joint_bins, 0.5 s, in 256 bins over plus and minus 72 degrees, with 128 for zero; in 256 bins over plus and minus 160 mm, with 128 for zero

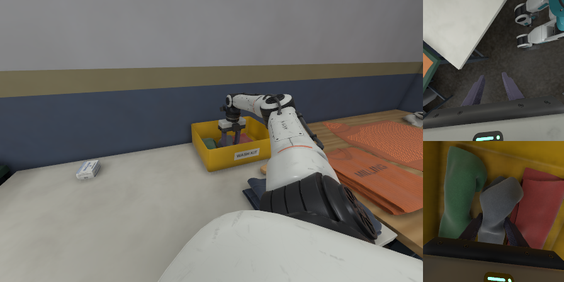R joints -47 101 24 39 113 -78 -4, 312 -780 23, 4 -3 -100, -68 -74 0, 62. L joints 96 72 -58 118 108 -112 -39, 365 315 221, 15 -10 -98, -99 -1 -15, 51. Torso joints 283. Base. Head -66 29. Camera 107 -83 460, 36 -80 -48, -91 -41 0

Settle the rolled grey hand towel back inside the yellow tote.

128 128 128 128 128 128 128 108 128 128 128 128 128 128 128 101 128 128 128 128 128 128
